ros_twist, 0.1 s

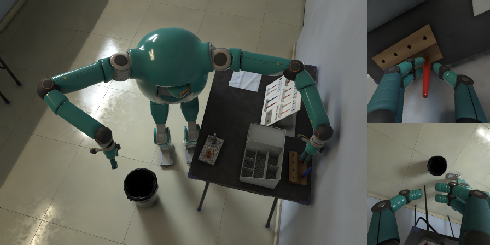R 425 -303 846, 0 0 -100, -99 -13 0, 21, tips 0 -20 129, 12 19 130, -12 18 130. L 479 610 796, 0 -1 -100, -69 72 0, 16, tips 0 17 146, 12 -17 146, -12 -16 147. Base. Camera 1070 -5 2178, -52 3 -85, 9 100 -2

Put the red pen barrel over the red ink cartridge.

right_twist: {linear: {x: 0.000, y: 0.000, z: 0.000}, angular: {x: 0.00, y: 0.00, z: 0.00}}
right_gripper: {position: 0.021}
right_thumb: {thumb_x: 0.000, thumb_y: 0.000, thumb_z: 0.000}
right_index: {index_x: 0.000, index_y: 0.000, index_z: 0.000}
right_middle: {middle_x: 0.000, middle_y: 0.000, middle_z: 0.000}
left_twist: {linear: {x: 0.000, y: 0.000, z: 0.000}, angular: {x: 0.00, y: 0.00, z: 0.00}}
left_gripper: {position: 0.008}
left_thumb: {thumb_x: 0.000, thumb_y: -0.022, thumb_z: 0.000}
left_index: {index_x: 0.000, index_y: 0.017, index_z: 0.000}
left_middle: {middle_x: 0.000, middle_y: 0.029, middle_z: 0.001}
cmd_vel: {linear: {x: 0.000, y: 0.000}, angular: {z: 0.00}}
